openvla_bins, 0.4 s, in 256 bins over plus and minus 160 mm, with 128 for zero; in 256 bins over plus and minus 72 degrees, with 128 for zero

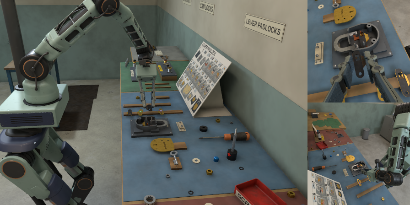R -23 2 1194, 8 94 -33, -99 4 -13, 26. Base. Camera 590, 1 -90 -43

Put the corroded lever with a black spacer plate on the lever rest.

132 138 167 128 128 128 40 128 128 128
